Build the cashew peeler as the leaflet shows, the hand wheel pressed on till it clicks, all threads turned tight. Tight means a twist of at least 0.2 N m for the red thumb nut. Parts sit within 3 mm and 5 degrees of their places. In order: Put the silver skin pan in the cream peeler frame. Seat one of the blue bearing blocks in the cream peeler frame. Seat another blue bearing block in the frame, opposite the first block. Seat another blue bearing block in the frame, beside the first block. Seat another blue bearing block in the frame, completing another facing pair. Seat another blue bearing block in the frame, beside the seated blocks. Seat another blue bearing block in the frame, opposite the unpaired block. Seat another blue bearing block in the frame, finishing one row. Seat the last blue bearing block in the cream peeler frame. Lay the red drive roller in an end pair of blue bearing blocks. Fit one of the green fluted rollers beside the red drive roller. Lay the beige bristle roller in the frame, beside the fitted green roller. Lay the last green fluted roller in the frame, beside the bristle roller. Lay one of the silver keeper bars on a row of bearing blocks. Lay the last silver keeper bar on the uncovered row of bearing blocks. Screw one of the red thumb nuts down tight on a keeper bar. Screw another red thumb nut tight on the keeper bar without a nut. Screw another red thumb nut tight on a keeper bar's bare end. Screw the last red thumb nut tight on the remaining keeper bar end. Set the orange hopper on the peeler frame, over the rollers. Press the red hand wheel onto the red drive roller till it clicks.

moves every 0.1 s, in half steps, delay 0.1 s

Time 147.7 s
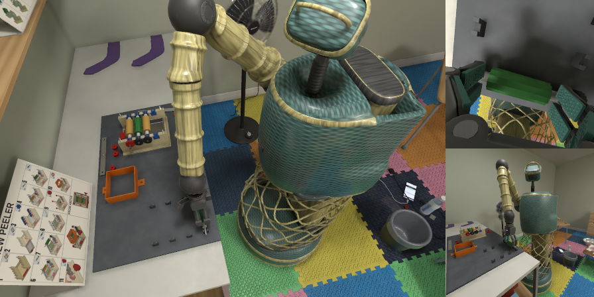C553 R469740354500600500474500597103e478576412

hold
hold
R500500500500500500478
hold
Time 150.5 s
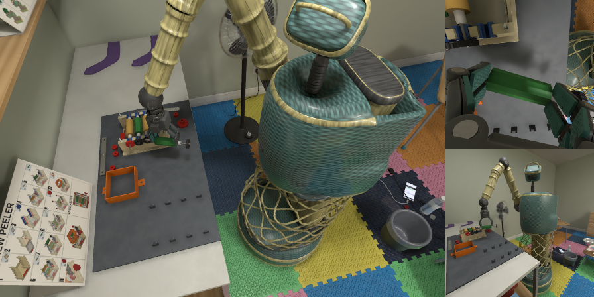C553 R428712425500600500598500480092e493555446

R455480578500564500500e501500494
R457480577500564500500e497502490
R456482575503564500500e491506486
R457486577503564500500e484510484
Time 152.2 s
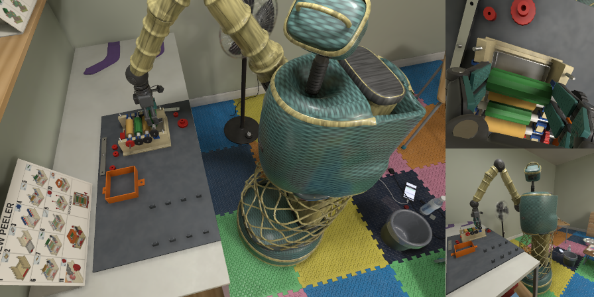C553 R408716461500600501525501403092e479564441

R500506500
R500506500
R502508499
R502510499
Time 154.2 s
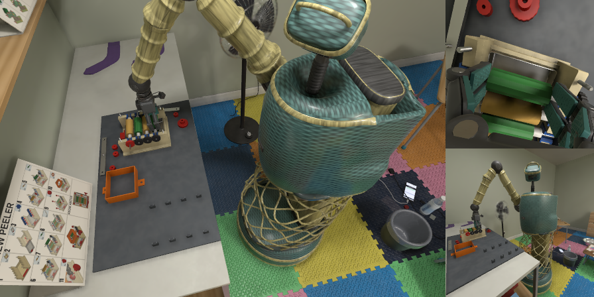C553 R408725461500600501525501403092e473568442

hold
hold
hold
R502500499499500498510
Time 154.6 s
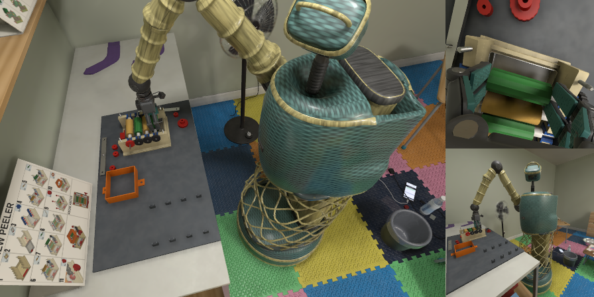C553 R408725461500600501525501403092e473568442

hold
hold
hold
R500488500
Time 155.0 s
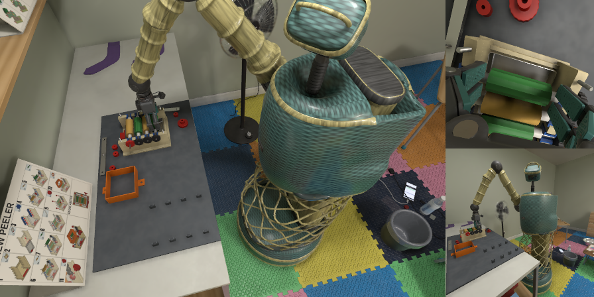C553 R408725461500600501525501403102e473568442

R500466500
R502462499
R502480499
hold
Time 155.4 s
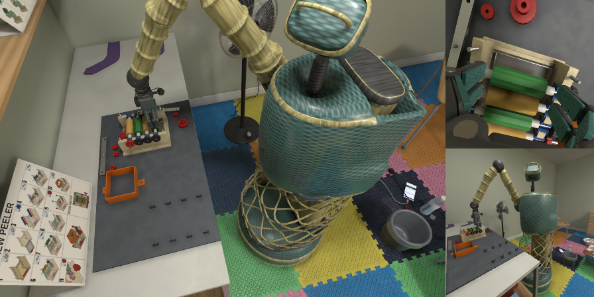C553 R408719461500600501525501403102e477565441

hold
hold
R499474506498490501460
R497454518498478501460
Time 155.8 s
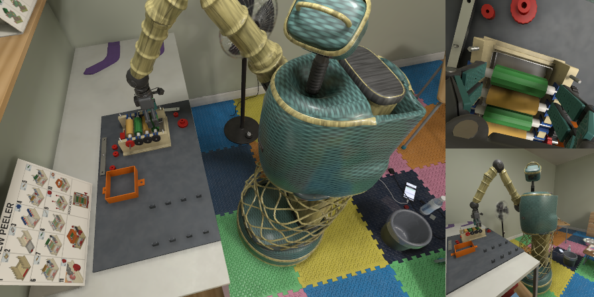C553 R408717461500600501528501404098e478564442

R494456549500460500460
R488470577500442500460e509484599
R484490591500434500461e497494622
R483508596500432500500
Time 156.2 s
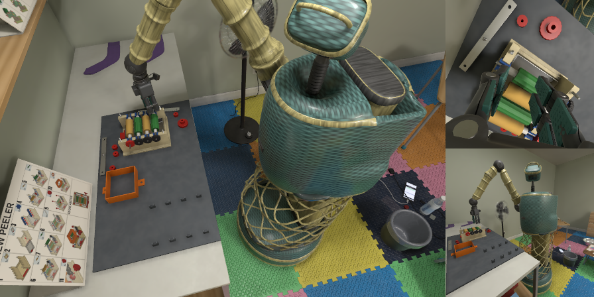C553 R405711476500600500563500422022e481560462

R484518594500434500500
R487530588500434500500
R488550577500434500500
R490568563500434500500e466546600
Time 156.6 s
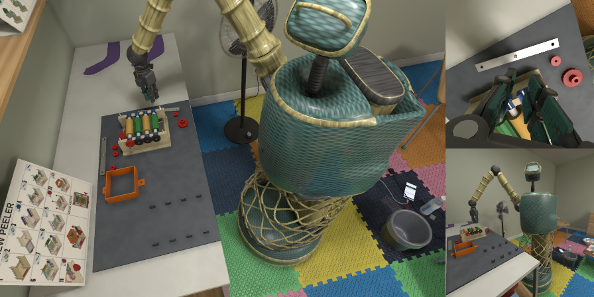C553 R402716494500600500591500458022e478564482

R492576540501438502500e463550584
R498576523501444502500
R500564510501458502500
R501546502501474502500
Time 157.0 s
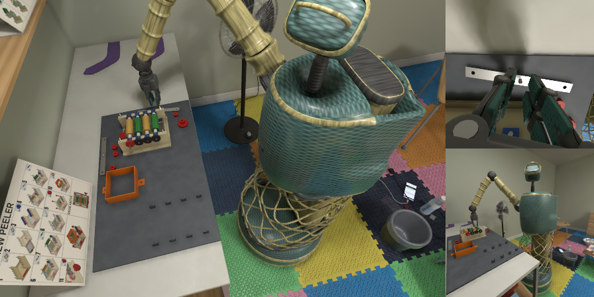C553 R400732502501600500600499501022e470574501

R502524499500488500500
hold
hold
hold
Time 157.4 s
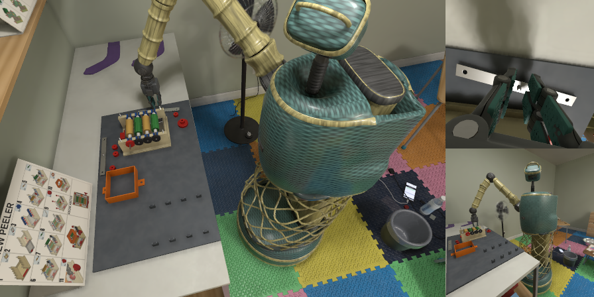C553 R400737502501600500600500510022e466578503

hold
R501510504
R502522506
R501526504
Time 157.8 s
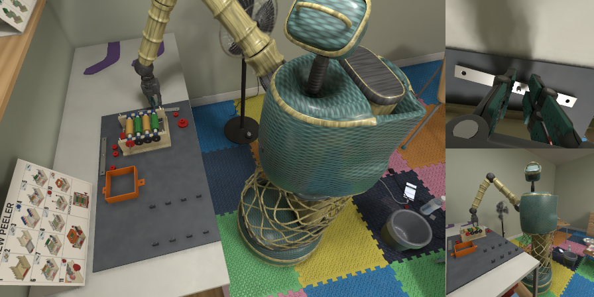C553 R401738503500600500600500510022e465579503

R501522502
R502512499
hold
hold
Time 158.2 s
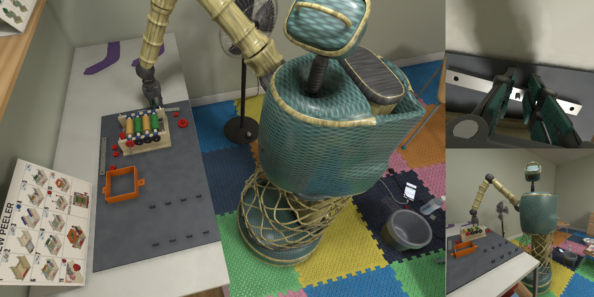C553 R401742503501600500600500510022e463582504

R500500500501500502478
hold
R502500499500500500500
hold
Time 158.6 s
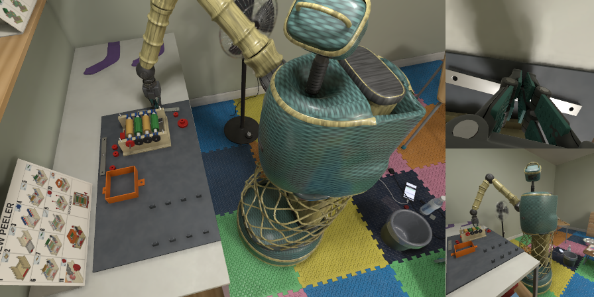C553 R401742503500600500600500510007e462582503

R502486499
R500464497500498500500
R498438494500496500500e539468507
R494418489500494500500
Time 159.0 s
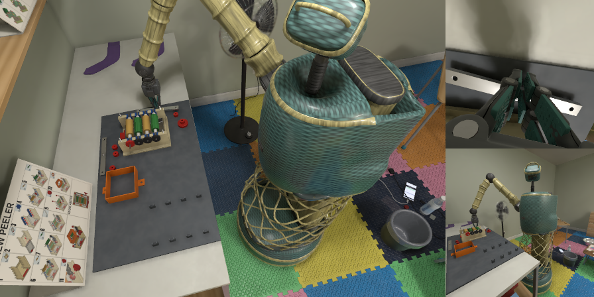C553 R400735503500600500599500511007e467577504

R488410479500492500500
R480410462500490500500
R470420447500490500500e528472480
R462436435500490500500
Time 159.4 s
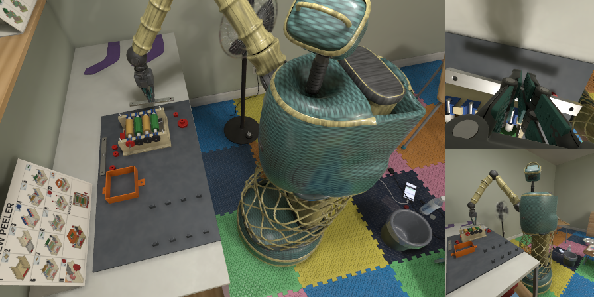C553 R397718497500600500599500517007e475570501

R460454432500490500500
R462470435500492500500
R470488447500494500500
R481506467
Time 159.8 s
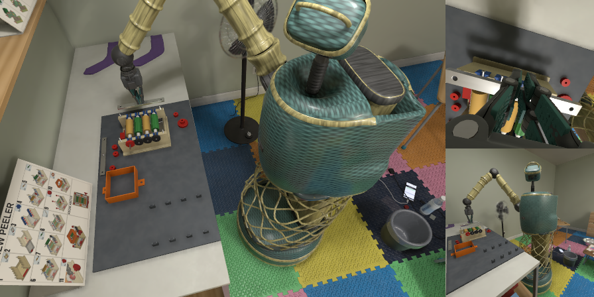C553 R389709483500600501597500524007e475568494

R489514483497498500500
R495508494
hold
hold
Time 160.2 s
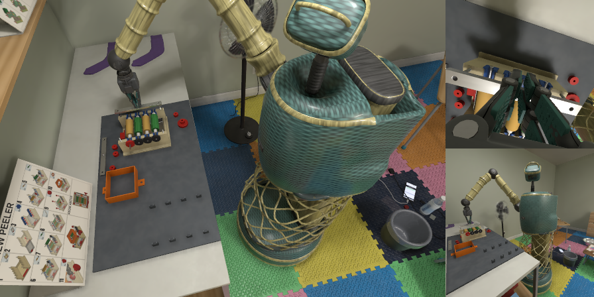C553 R387712479500600500597500525007e472570492

hold
R500500500
R500506503
R501508502
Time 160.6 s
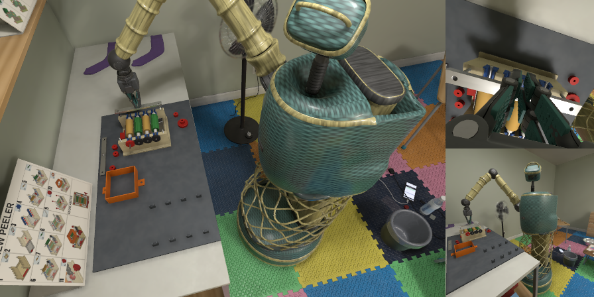C553 R387712479500600500597500525007e472570492

R500508500
R500506500
R502506499
R502508499
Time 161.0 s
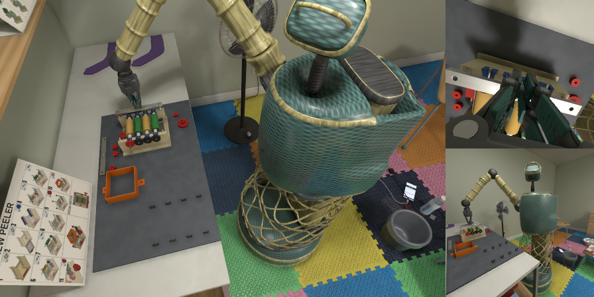C553 R387714480500600500597500525007e471571492

R500510500
R500510500
R500508500e495508509
R502508499
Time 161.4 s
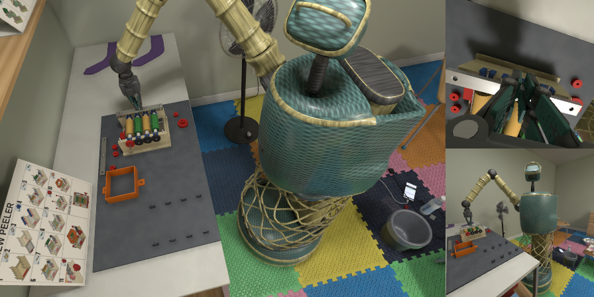C553 R387716480500600500597500525007e469572491

R502510499
R502510499
R502510499
R500508500
